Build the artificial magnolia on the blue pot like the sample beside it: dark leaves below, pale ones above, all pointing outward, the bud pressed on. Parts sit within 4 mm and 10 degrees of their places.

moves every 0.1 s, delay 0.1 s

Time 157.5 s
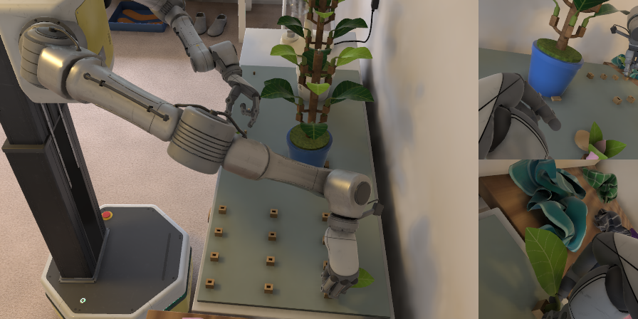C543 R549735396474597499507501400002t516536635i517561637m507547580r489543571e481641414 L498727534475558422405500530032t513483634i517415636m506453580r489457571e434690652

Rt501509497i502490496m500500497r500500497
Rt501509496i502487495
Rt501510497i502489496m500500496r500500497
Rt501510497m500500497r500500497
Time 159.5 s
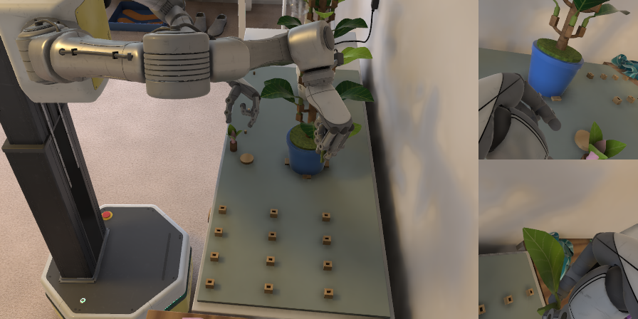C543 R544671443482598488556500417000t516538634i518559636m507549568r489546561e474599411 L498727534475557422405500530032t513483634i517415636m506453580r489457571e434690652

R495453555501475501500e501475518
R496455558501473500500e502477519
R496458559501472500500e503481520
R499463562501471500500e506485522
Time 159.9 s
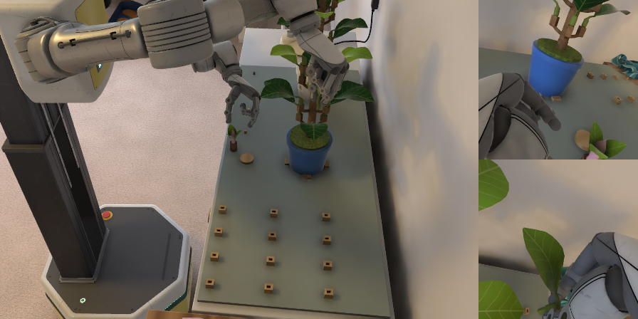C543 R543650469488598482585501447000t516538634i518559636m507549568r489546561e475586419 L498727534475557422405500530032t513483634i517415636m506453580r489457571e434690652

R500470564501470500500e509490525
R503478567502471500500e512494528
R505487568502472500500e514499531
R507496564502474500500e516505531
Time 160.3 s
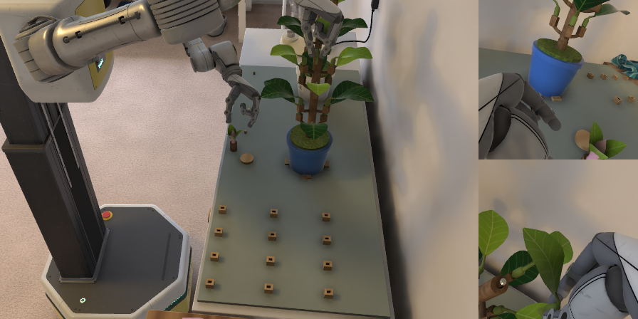C543 R545641497495598480599502486000t516538634i518559636m507549568r489546561e479583431 L498727534475558422405500530032t513483634i517415636m506453580r489457571e434690652

R507504555502478500500e516510528
R505514537502486500500e514513519
R503520519502493500500
R501515505
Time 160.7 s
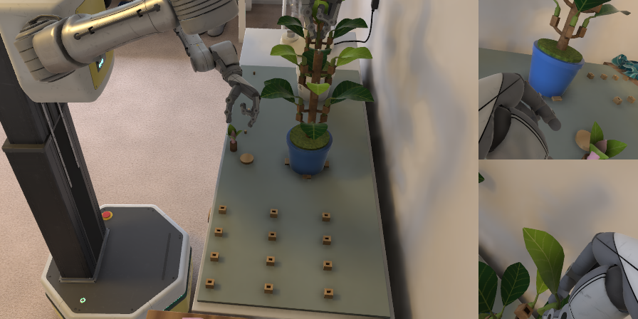C543 R547645514499598480600503508000t516538634i518559636m507549568r489546561e484586440 L498727535475557422405500530032t513483634i517415636m506453580r489457571e434690652

R500506499501499499500
hold
R498500499
hold
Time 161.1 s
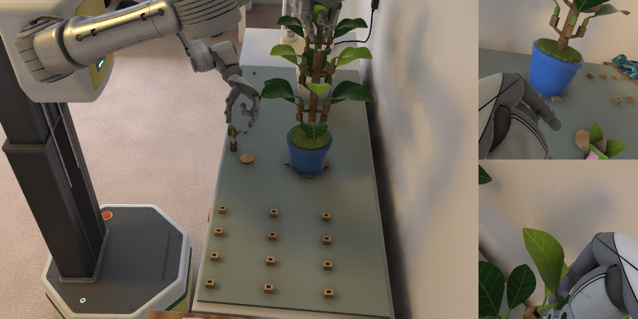C543 R548647514500598481600502509000t516538634i518559636m507549568r489546561e484588439 L498727534475558422405500530032t513483634i517415636m506453580r489457571e434690652

R500502498
R500503497
R499504497
R499505498
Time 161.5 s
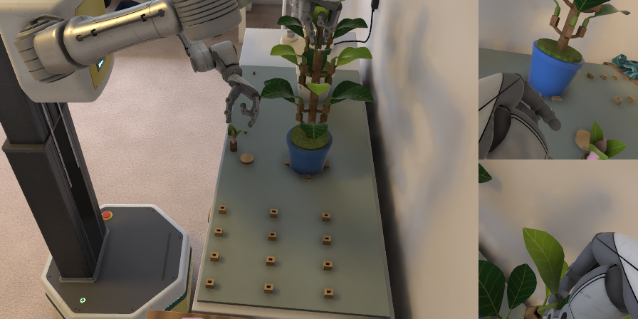C543 R548648514500598481600502509000t516538634i518559636m507549568r489546561e485588439 L498727535475557422405500530032t513483634i517415636m506453580r489457571e434690652

R499505499
R499505499
R499504499
R499504499
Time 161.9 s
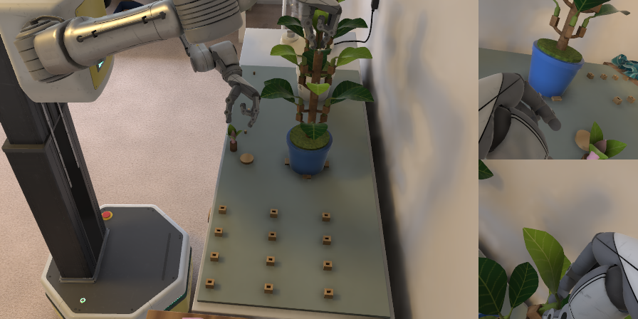C543 R548650514500598481600502509000t516538634i518559636m507549568r489546561e485590439 L498727535475557422405500530032t513483634i517415636m506453580r489457571e434690652

R499504499
R499503499
R499501499
R499500499
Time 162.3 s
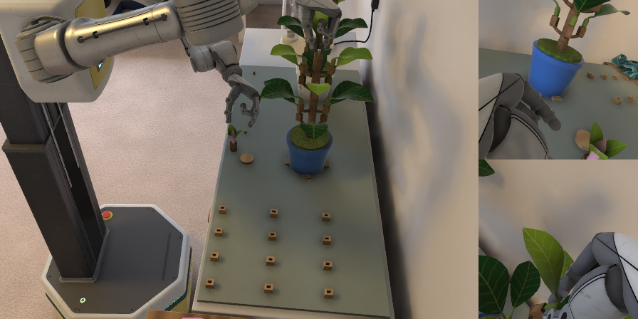C543 R548652514500598481600502509000t516538634i518559636m507549568r489546561e486591439 L498727535475557422405500530032t513483634i517415636m506453580r489457571e434690652

hold
hold
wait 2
R498499498
hold
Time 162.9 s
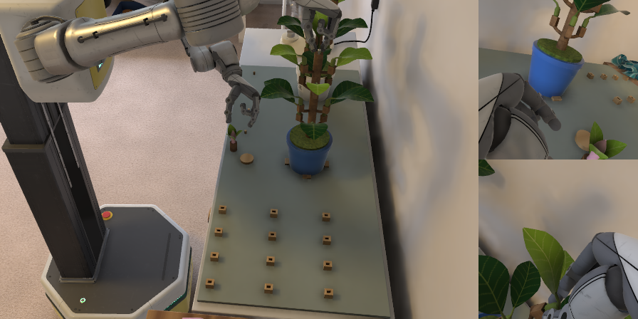C543 R548652514500598481600502509000t516538634i518559636m507549568r489546561e486591439 L498727535475557422405500530032t513483634i517415636m506453580r489457571e434690652

R498499498
hold
hold
hold
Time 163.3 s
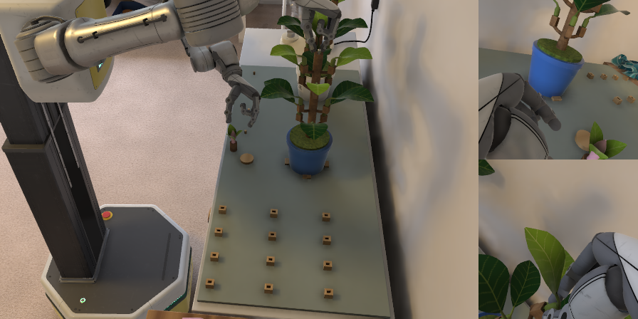C543 R548652513500598481600502509000t516538634i518559636m507549568r489546561e486591438 L498727535475557422405500530032t513483634i517415636m506453580r489457571e434690652

Rt502507498i501492497r500501500 L494505490501493499500t500499500i500503500
R499500499t500502499i500497499r500501500 L490512480503485499500t501496500i500506499
Rt500499500i500501500r500499500 L486518472505478499500e440573439
R498499498r500499500 L486519470506475499500t501496500i500506500e436567425
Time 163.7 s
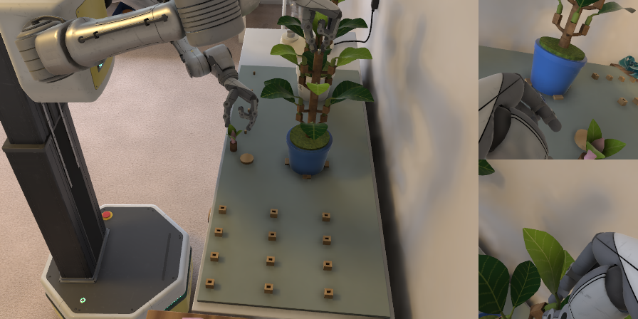C543 R548653514500598481600502509001t516537634i518560636m507549568r489547560e486591438 L497729531483559421402500521030t513482634i517418636m506453580r489457571e425701645

Ri500501500 L488517475504478499500t501496500e445550430
Rt500499500i500501500 L491512483503484500500i500504500
R499500500t500497500i500503500 L496506491502491500500t501496500i500506500
R499498500t499493500i499509500m500499503r500499503 Lt501496500
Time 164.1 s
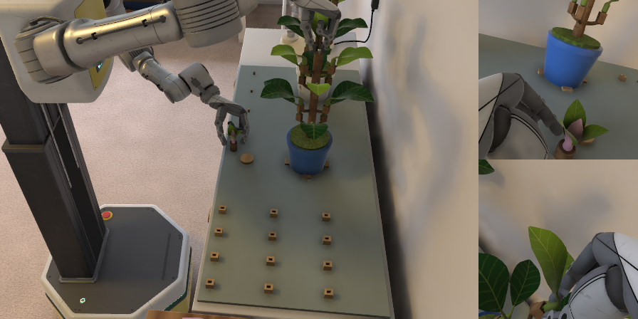C543 R548653513500598481600502509003t516536634i518562636m507549568r489546561e486591438 L494736522506564423400500493022t514477634i517424636m507453580r489457571e404722620

R498490500t499491500i499511500m500498505r500499506 Lt501496500i500505500
R497479498501500500500t499490500i499512500m500499508r500499506 Lt501496500i500506500
R495469490505502500500t499492500i499509500r500499506e489486487 Lt501496500i500506500
R492466476509503501500t499496500m499501504r500499505 Lt501496500i500506500
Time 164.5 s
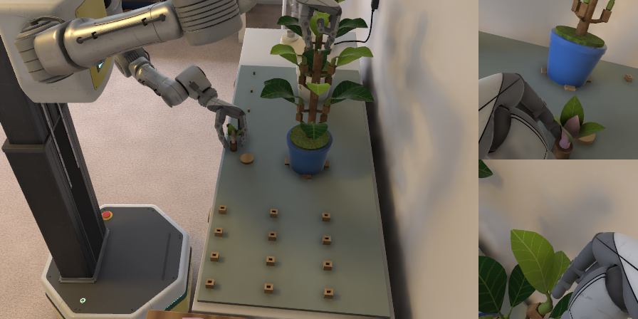C543 R548649513500598481600502509017t515527634i517573636m507547573r489544566e485589438 L494737521508564424401500489014t515472634i517430636m507453580r489457571e402723617

R487471455514504501500t500499500m499500502 L498499499t500496500i500506500
R482479437518504500500t500501500m500500502 Lt500501500i500502499
R479491427518504500500m500500502r500500501e453512422 Lt501490497i502511496m500500499r500500499
R478501425515503501500m500500502e447515429 Lt502479493i504520491m500500497r500500497
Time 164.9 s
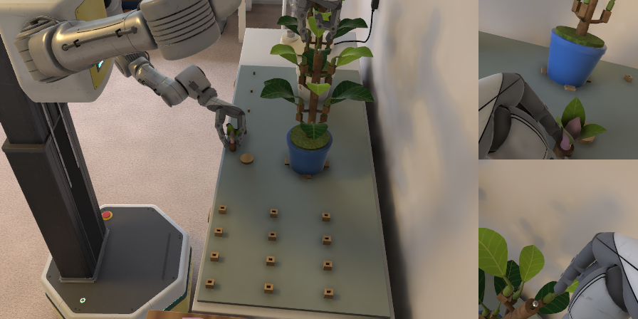C543 R542637494500600503600500504023t514523634i516578636m507547578r489543571e468589409 L493737521508564424401500489010t515471634i517436636m507453580r489457571e402723617

R477508427515504501500m500500502e441518435 Lt503470489i505526488
R476510431516506500500e437519443 Lt503472490m500500497r500500497
R477509442515508499500e441515456 Lt503472490m500500497r500500497
R480507456513509499500 L499497501t503472490m500500497r500500497
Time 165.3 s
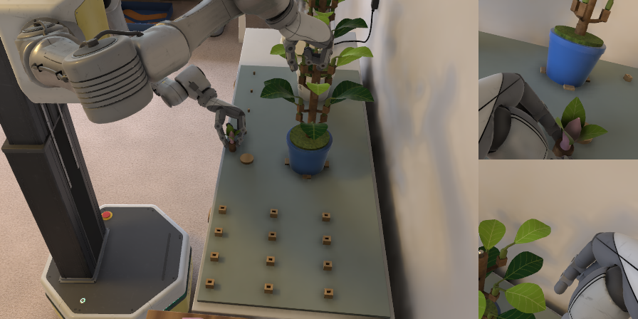C543 R533640465501597525600500497023t514524634i516579636m507547580r489543571e443595385 L493737521508564424401500489007t515468634i517437635m507453576r489456568e402723617

R488504477508506500500 L500484501t503472490m500500497r500500497
L502468503500502500500t503472490m500500497r500499497
L508455511500511500500t503472490m500500497r500499497
L515447519500521500500t503472490i505525489m500500497r500499497e573454563
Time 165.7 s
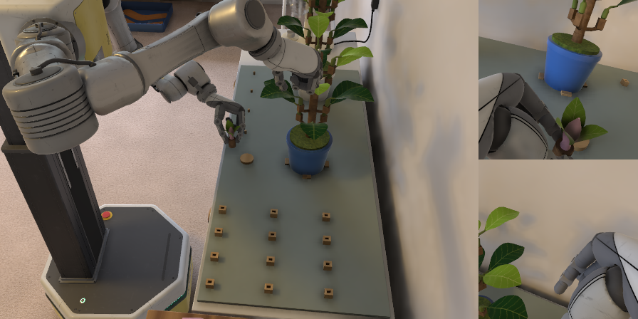C543 R529642457504594535599500490023t514524634i516579636m507547580r489543571e435597381 L494730521508564424400500490007t515468634i517437635m507453573r489456564e405722618

L520439523500527500500t503472490m500500497r500499498e590427576
L521433522500529500500t503472490m500500497e590406571
L520429518501528500500t503472490m500499498r500498499e580397555
L518426513501525500500t503473490m500499498
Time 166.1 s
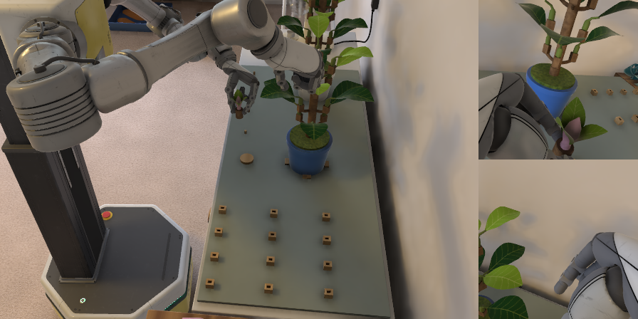C543 R530642457503594534599500490023t514524634i516579636m507547580r489543571e436597381 L500708528482565426403500524007t516468634i517437635m507453569r489455561e437697644

L515425506501521499500t503473490
L513424500501517499500t503473490
L511425494502514499500t503473490
L512426490502511499500t503473490
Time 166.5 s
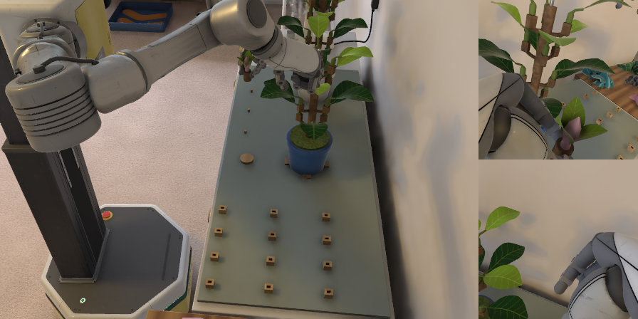C543 R529642457503594534599500490023t514524634i516579636m507547580r489543571e435597381 L506674531460567437416500554008t516468634i517437635m507452567r489453560e463654653

L518429483501510499500t502473490
L525436478501510500500t502473490
L537446472500510500500t502473490
L547457468499510500500t502473490
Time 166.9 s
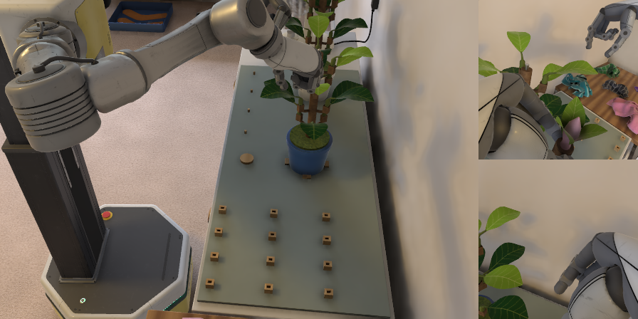C543 R529642457503594534599500490023t514524634i516579636m507547580r489543571e435597381 L515647524452568445425500566008t516468634i517437635m507452567r489453560e479640639

L555471465498509501500t502473490
L558482465498507502500t502473490
L553494469498505501500t502473490
L543502475498504501500t502473490
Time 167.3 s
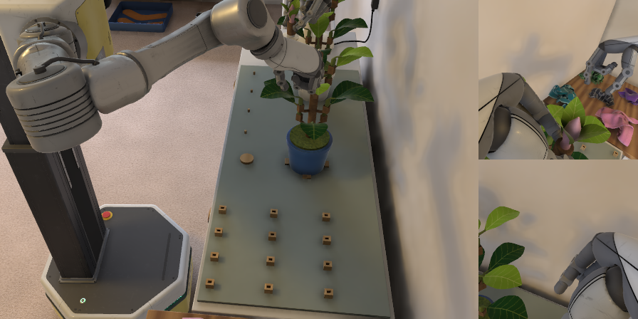C543 R530642457503594534599500490023t514524634i516579636m507547580r489543571e435597381 L538636510443565450434500575008t516468634i517437635m507452567r489453560e494635612

L527512486t502473490
L513517495t502473490
L504514501t502473490
Lt502473490
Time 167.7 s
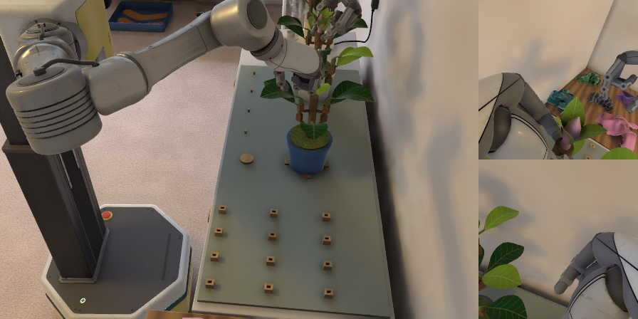C543 R530642457503594534599500490023t514524634i516579636m507547580r489543571e435597381 L548640504441564451436500577008t516468634i517437635m507452567r489453560e496636602

Lt502473490
Lt502473490
Lt502473490
Lt502473490
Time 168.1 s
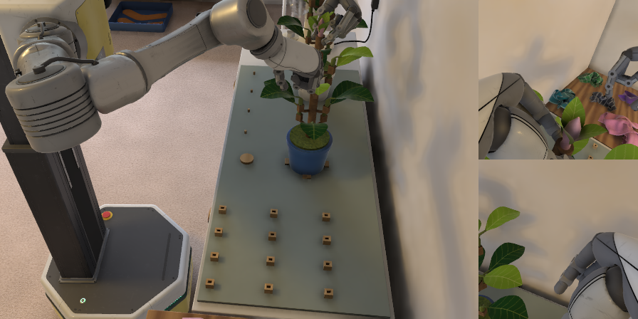C543 R529642457503594534599500490023t514524634i516579636m507547580r489543571e435597381 L548641504441564451436500577008t516468634i517437635m507452567r489453560e496636602

R499499502 L498499503t502473490
R500499503 L498499504t502473490
R499499503 Lt502473490
R499499502 Lt502473490
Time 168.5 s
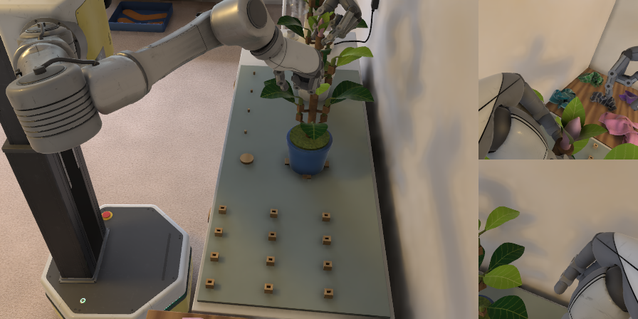C543 R530642457503594534599500490023t514524634i516579636m507547580r489543571e436597382 L548641504442564451436500577008t516468634i517437635m507452567r489453560e496636603

Lt502473490
Lt502473490
L499500501t502473490
L499501500501500501500t502473490
L499502500501500502500t502473490
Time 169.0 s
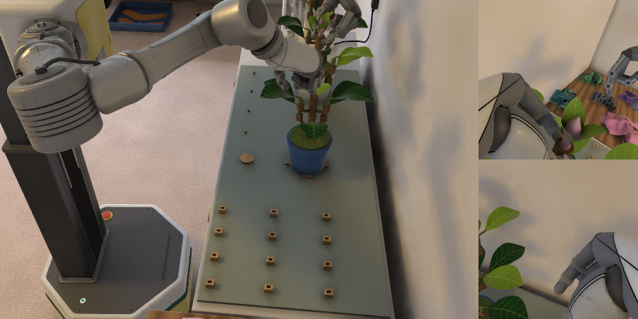C543 R530642457503594534599500490023t514524634i516579636m507547580r489543571e436597382 L548641504441564451436500577008t516468634i517437635m507452567r489453560e496636603

L499502500t502473490
L499503501t502473490
L498504501t502473490
L498505501t502473490
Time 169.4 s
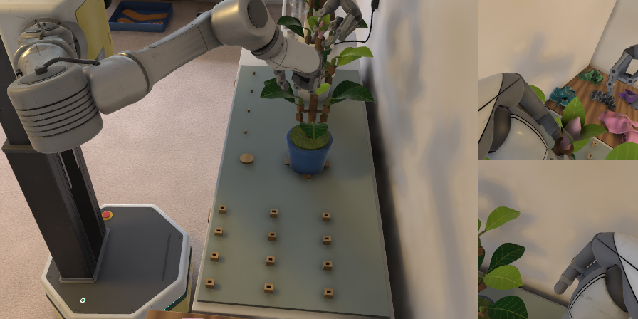C543 R530642457503594534599500490023t514524634i516579636m507547580r489543571e436597382 L548643504440564451436498577008t516468634i517437635m507452567r489453560e496637602

L498505502t502473490
L499504502t502473490
L499502501t502473490
Lt502473490
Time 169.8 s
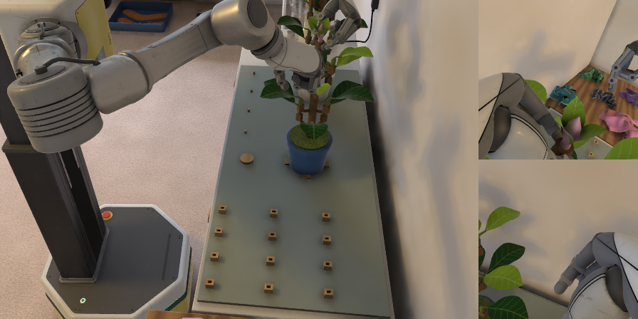C543 R530642457503594534599500490023t514524634i516579636m507547580r489543571e436597382 L548645504440564451436498577008t516468634i517437635m507452567r489453560e496638602

Lt502473490
Lt502473490
L498501501t503463484i507534482
L498503501t504461482i508536480
L498506501t504461481i508537479
L498509501t504461481
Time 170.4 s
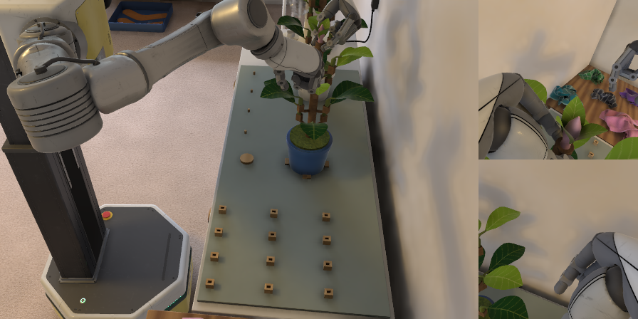C543 R530642457503594534599500490023t514524634i516579636m507547580r489543571e436597382 L548645504440564451436498576007t516467634i517437635m507452567r489453560e496638602

L499511501t504462482
L499513501501500500500t505462482i508538478
L499513500t505462483
L499514500t505462483
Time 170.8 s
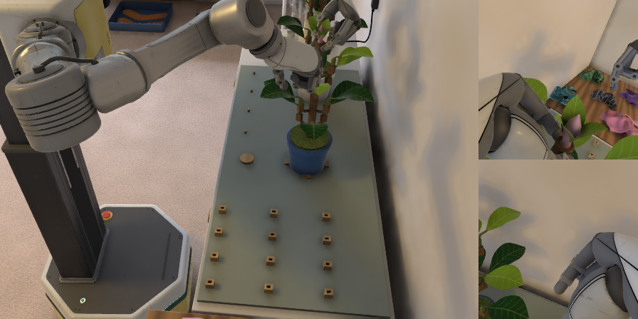C543 R529641457503594534599500490023t514524634i516579636m507547580r489543571e436597382 L548646504441564451435499576006t516467633i517437635m507452567r489453560e496639602

Lt505462483
L499514500t504462483
Lt504462483
Lt504462483
Lt504462483
L499512500t504462483
L499507500t504462483
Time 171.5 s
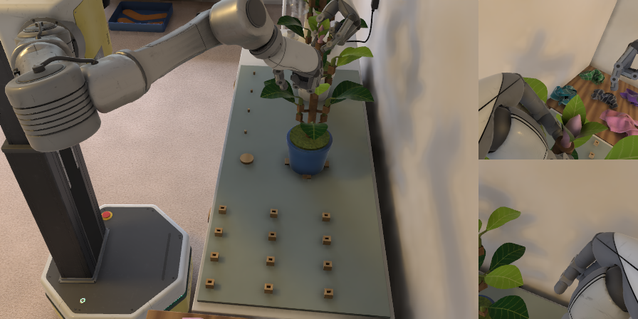C543 R529642457503594534599500490023t514524634i516579636m507547580r489543571e436597382 L548646504441564451435499576006t516467633i518437635m507452567r489453560e496639602

L499503500t504462483
L499499500t504462483
L498498501t505462482
L498498501t505461482
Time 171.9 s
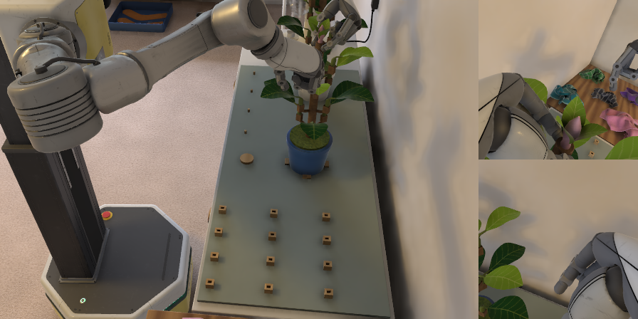C543 R530642457503594534599500490023t514524634i516579636m507547580r489543571e436597382 L548645504440564451435498576007t516467633i517437635m507452567r489453560e496638602

Lt505461482i508537479
Lt505461482
Lt505461482
L498498501t505461482
L498496501t505461482
Lt505461482
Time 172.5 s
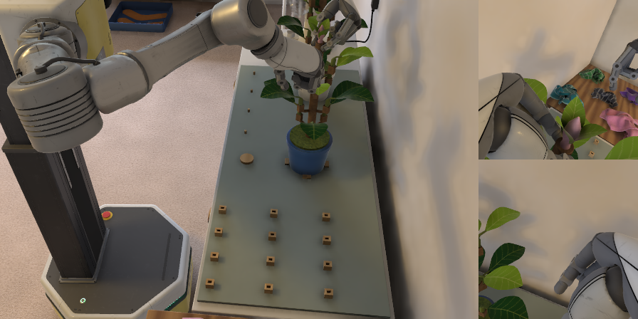C543 R530642457503594534599500490023t514524634i516579636m507547580r489543571e436597382 L548645504440564451436498576007t516467633i517437635m507452567r489453560e496638602

Lt505461482
Lt505461482
Lt505461482
Lt505461482
Lt502477492i504522490
L498498501t500498499i500502499
L498499501t500501500i500499500
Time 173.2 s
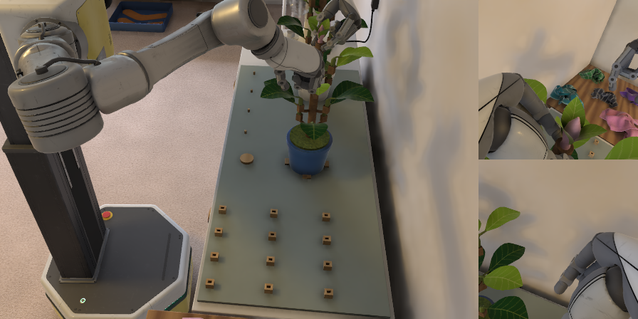C543 R530642457503594534599500490023t514524634i516579636m507547580r489543571e435597381 L548645504441564451436498576008t515469634i517436635m507452567r489453560e496638602

hold
Li500500499
Lt500500499i500499500
Lt500503500i500496500
L499500502t499507500i499490500m500501505r500502505
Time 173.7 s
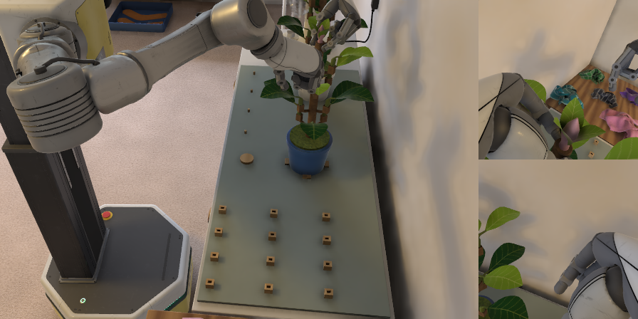C543 R530642457503594534599500490023t514524634i516579636m507547580r489543571e436597382 L548645504441564451436498576012t515471633i517434635m507452567r489453560e496638602

Lt498509500i499488500m500501504r500503507
L498499502t499509500i500488500m500501508r500503507
L500497504i500492500m500500507r500501505
L504492508m500500507r500500504
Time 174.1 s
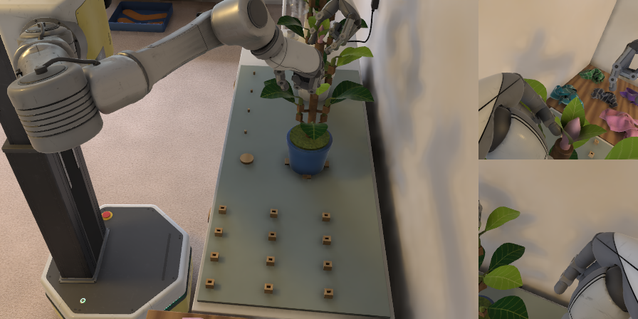C543 R530642457503594534599500490023t514524634i516579636m507547580r489543571e436597382 L548645504440564451436498576026t514479633i516422635m507453573r489456567e496638602

L509485515501500499500
L513477524503500496500m500500502
L510472534506500492500
L500469545509500488500
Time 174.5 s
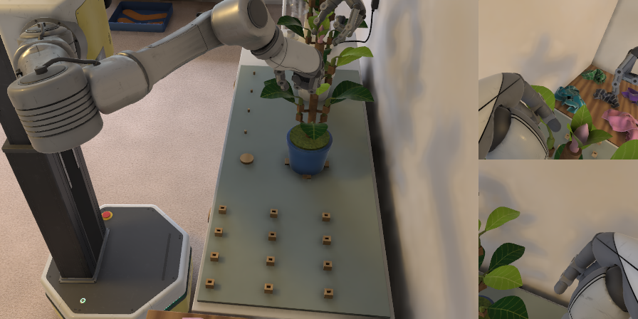C543 R530642457503594534599500490023t514524634i516579636m507547580r489543571e436597382 L552640509442566453435498576031t513482633i516417635m507453580r489456571e497634602

L489470553511500486500e489474538
L479473556511500486500
L474476555511500487500
L472480554511500487500
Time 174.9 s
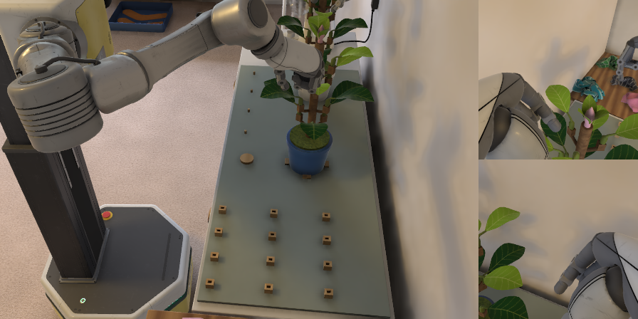C543 R530642458503594534599500490023t514524634i516579636m507547580r489543571e436597381 L548628533458583464435500576031t513482634i516417635m507453580r489456571e490622623

L475482548510501488500
L480485538509501490500
L487490525506501493500
L493495512503501497500
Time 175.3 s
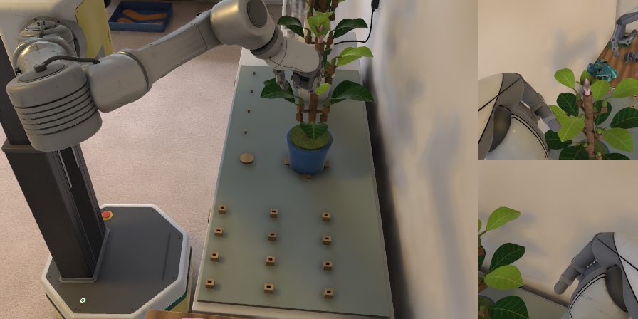C543 R530642458503594534599500490023t514524634i516579636m507547580r489543571e436597381 L541622550471592475435500576031t513482634i516417635m507453580r489456571e483618634

hold
hold
hold
hold
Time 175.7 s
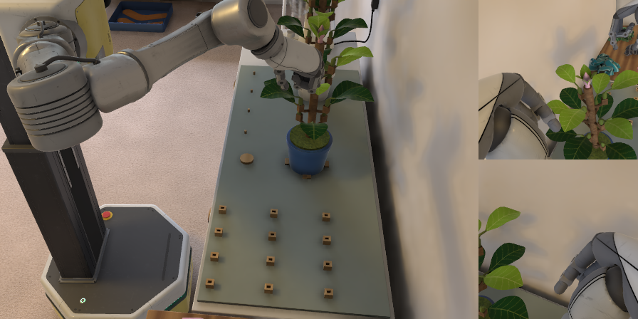C543 R530642457503594534599500490023t514524634i516579636m507547580r489543571e436597382 L540621553473594477435500576031t513482634i516417635m507453580r489456571e481618636

hold
L498499500
L498499500
hold
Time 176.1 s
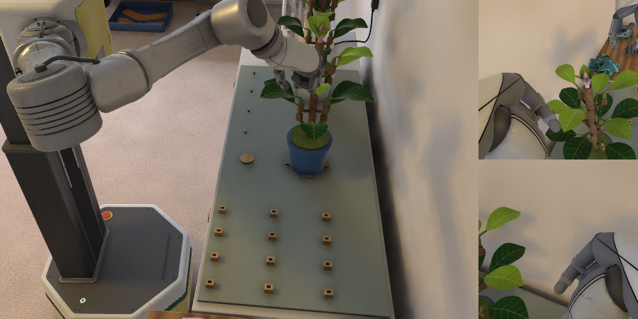C543 R530642458503594534599500490023t514524634i516579636m507547580r489543571e436597381 L539621553473594477435500576031t513482634i516417635m507453580r489456571e481617636

hold
hold
hold
hold
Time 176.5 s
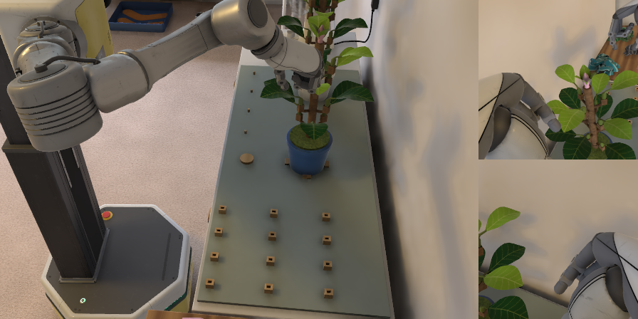C543 R530642457503594534599500490023t514524634i516579636m507547580r489543571e436597381 L539621552473594478435500576031t513482634i516417635m507453580r489456571e481617636

hold
hold
hold
hold
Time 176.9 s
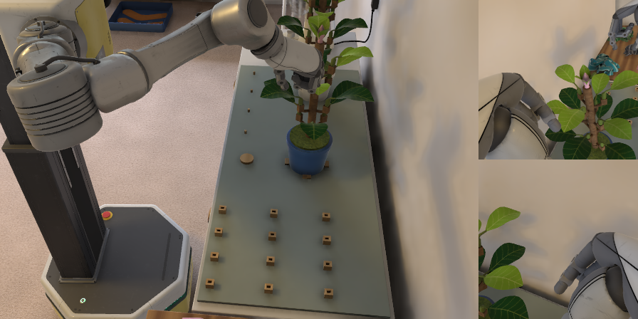C543 R530642457503594534599500490023t514524634i516579636m507547580r489543571e436597381 L539621553473594477435500576031t513482634i516417635m507453580r489456571e481617636

done
